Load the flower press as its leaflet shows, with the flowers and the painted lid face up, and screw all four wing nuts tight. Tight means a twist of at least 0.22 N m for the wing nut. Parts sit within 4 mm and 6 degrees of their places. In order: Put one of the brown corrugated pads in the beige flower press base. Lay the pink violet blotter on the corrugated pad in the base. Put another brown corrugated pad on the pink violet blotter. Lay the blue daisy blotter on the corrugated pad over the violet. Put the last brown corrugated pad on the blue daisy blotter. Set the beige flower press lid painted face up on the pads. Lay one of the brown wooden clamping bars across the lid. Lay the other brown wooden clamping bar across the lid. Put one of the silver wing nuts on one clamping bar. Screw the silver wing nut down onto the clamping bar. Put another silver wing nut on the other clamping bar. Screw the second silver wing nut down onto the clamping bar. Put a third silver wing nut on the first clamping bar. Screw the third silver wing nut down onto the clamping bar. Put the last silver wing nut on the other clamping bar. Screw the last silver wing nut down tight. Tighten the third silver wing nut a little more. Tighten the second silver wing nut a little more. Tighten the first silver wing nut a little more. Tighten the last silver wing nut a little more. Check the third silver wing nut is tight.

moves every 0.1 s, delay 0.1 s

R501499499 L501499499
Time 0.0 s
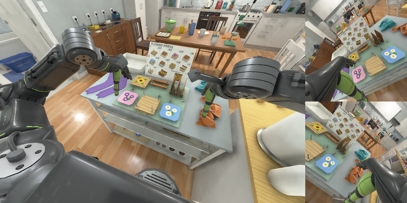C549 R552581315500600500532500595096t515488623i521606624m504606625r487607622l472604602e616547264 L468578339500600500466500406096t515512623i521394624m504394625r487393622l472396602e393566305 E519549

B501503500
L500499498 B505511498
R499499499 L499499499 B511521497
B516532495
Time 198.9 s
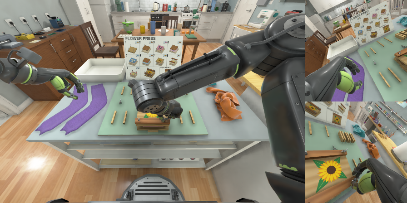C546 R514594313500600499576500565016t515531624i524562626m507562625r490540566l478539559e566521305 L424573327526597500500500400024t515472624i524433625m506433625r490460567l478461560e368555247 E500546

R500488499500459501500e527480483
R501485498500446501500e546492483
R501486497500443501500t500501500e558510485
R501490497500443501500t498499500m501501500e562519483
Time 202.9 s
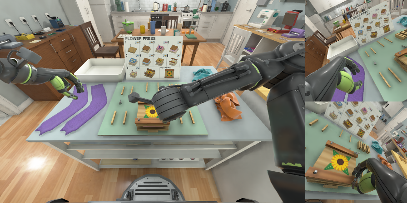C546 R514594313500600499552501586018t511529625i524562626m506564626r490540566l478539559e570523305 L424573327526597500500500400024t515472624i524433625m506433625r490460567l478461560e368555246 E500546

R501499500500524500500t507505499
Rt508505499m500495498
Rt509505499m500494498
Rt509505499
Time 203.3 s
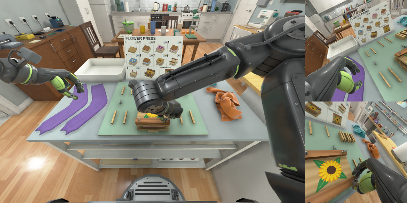C546 R515594313500600499576500565018t512530625i524562626m507564626r490540566l478539559e566522305 L424573327526597500500500400024t515472624i524433625m506433625r490460567l478461560e368555247 E500546

Rm499495498
R500499500t508506499
Rt508506498m499495498
Rt508506498
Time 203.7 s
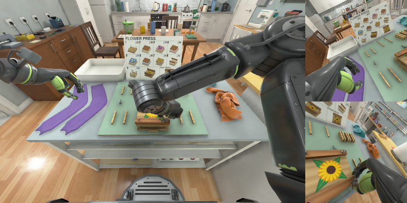C546 R515594313501600499576500565018t514530625i524562626m506563626r490540566l478539559e566522305 L424573327526597500500500400024t515472624i524433625m506433625r490460567l478461560e368555247 E500546

Rt508506498m499494498
hold
Rt508506499
hold
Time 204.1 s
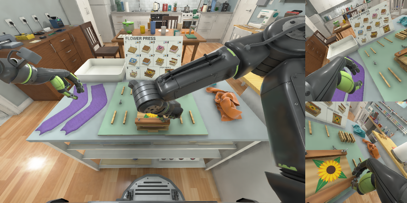C546 R515594313501600499576500565017t515530624i524562626m506563625r490540566l478539559e566522305 L424573327526597500500500400024t515472624i524433625m506433625r490460567l478461560e368555247 E500546

R499499500499494500500t508507499e501496498
R499499499499476501500
R499497499500461501500m500495498
R499491499500459501500
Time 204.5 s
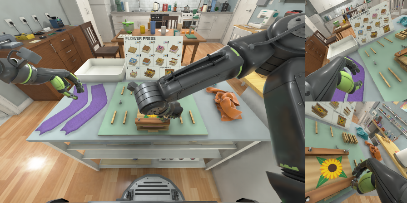C546 R515594313501600499559501581014t517533624i524562626m506560625r490540566l478539559e573521303 L424573327526597500500500400024t515472624i524433625m506433625r490460567l478461560e368555247 E500546

R500486499500463501500m501499499
R501482499500468501500t501503499m501503501
R505483499500475501500t498500500m500504502
R518486502500487502500t494496501m500504502e539502481
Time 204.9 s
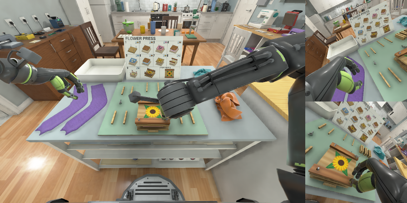C546 R514588313500600499510501600009t522537623i524562626m506559624r490540566l478539559e588521298 L424573327526597500500500400024t515472624i524433625m506433625r490460567l478461560e368555247 E500546

R534489507500496504500t494495501e549508473 L504499500500502501500t500498499r500500499
R548488510500499506500m500501500e562517461 L515501504501506502500t500493499i500502500m500502500r500500498l500500499
R558487512500499507500e567526449 L529502509502511502500t500498500i500501500m500499500r500500499
R562486513500499507500t499499500 L542504513502516503500t500495499i500503499m500502499
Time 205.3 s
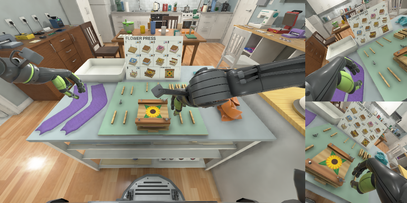C546 R530583316494600499502501600015t516532624i524562626m506562625r490540566l478539559e613528281 L428574329525597499494500400019t515469624i524434625m506434625r490460565l478461559e369556252 E500546

R563485514500499507500 L550506515502519504500t500504500i501500500m500500501r500500501l501500500
R562485514500499507500 L554507517503522504500i500500501m500501501e521506551
R562485513501499507500 L557507519503523504500t500504501i500499501e525504551
R559486512501499506500 L558507519503523504500
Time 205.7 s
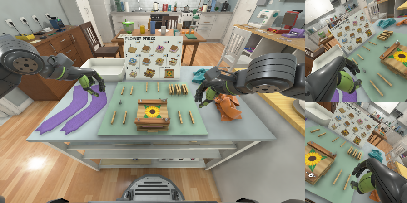C546 R555576323482598499500501600016t515531624i524562626m506562625r490540566l478539559e630543256 L449576335519598496464503407021t515471624i524435626m506434625r490460566l479461559e377558273 E500546

R553487511500499506500 L558507518504523504500
R541491509500499505500 L558508518504523504500
R528493506 L557507518504523504500
R513496502 L557506518504523504500
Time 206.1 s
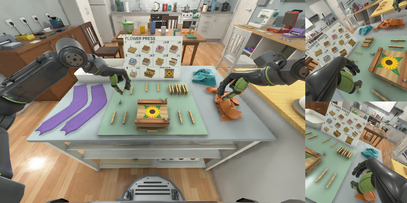C546 R573572327474597499498501600016t515531624i524562626m506562625r490540566l478539559e633549246 L471580343512599495438503422022t515472624i524435626m506435625r490460566l479461559e389560289 E500546

R502498500500500500500 L556506517503523504500
L556507517503523504500e553497531
L554508517504523503500e552495525
L548512515504520503500e550500519
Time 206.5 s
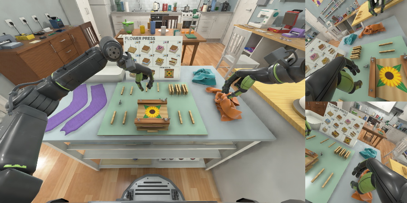C546 R577571328474596499498500600016t515531624i524562626m506562625r490540566l478539559e633550245 L498584351503600496412501452022t515472624i524435626m506435625r490460566l479461559e417560307 E500546

L537520511503515502500e540508512
L519531505502508501500e519514504
L505537502501503500500
L499533500
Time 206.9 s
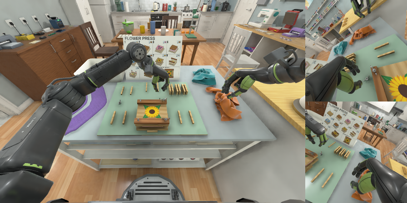C546 R576571328474596499498500600016t515531624i524562626m506562625r490540566l478539559e633550245 L512595355499600499405499470022t515472624i524435626m506435625r490460566l479461559e427565310 E500546

L498525499
L499512499
hold
hold
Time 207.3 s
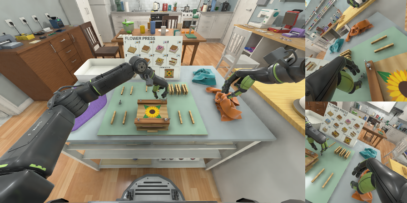C546 R577571328474596499498500600016t515531624i524562626m506562625r490540566l478539559e633550245 L512604355500600500405500470022t515472624i524435626m506435625r490460566l479461559e427569310 E500546

hold
L499499499
hold
L499499499
R498498499 L497499499
hold
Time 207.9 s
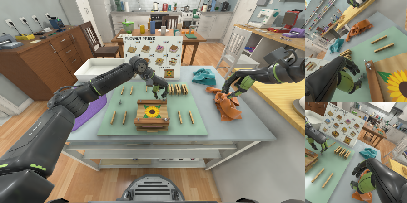C546 R577571328474596499498500600016t515531624i524562626m506562625r490540566l478539559e633550245 L512604355500600500405500470022t515472624i524435626m506435625r490460566l479461559e427569310 E500546

hold
hold
R499499499 L501501500500496500500
L503504500500492499500
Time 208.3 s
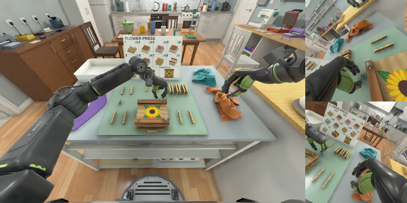C546 R576571328474596499498500600016t515531624i524562626m506562625r490540566l478539559e633550245 L511604355500600500405500470022t515472624i524435626m506435625r490460566l479461559e426569309 E500546

L504506500500489499500
L504506500500488500500
L503508500500490500500
L503510500500492500500
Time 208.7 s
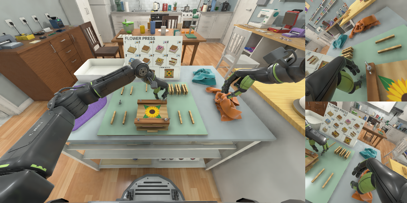C546 R576571328474596499498500600016t515531624i524562626m506562625r490540566l478539559e633550245 L513606356500600499410500456022t515472624i524435626m506435625r490460566l479461559e426570309 E500546

L501512500
L500513499t500495500i500506500m500505500
L499509499
Lt500495500i500507500m500506500
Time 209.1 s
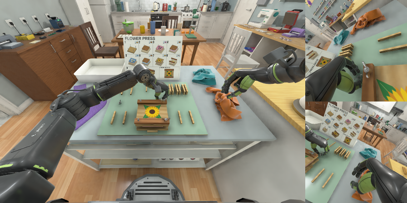C546 R576571328474596499498500600016t515531624i524562626m506562625r490540566l478539559e633550245 L514612356500600499413500450020t515471624i524436626m506436626r490460566l479461559e427573309 E500546

Lt500495500i500507500m500506500
Lt500496500i500507500m500506500
Lt500495500i500508499m500506500
Lt500497499i499504499m500502499
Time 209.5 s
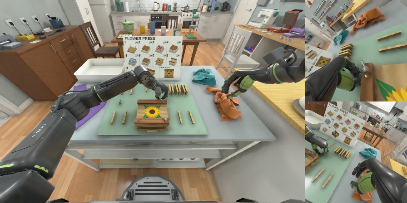C546 R576571328474596499498500600016t515531624i524562626m506562625r490540566l478539559e633550245 L514612356501600499413500450007t515466625i524444627m506443626r490460566l479461559e427573309 E500546

Lt501492497i499504498m500503498r500500498l500500498
L498498499t501491497r500500497
L498487499l500500497
L499472499r500500497
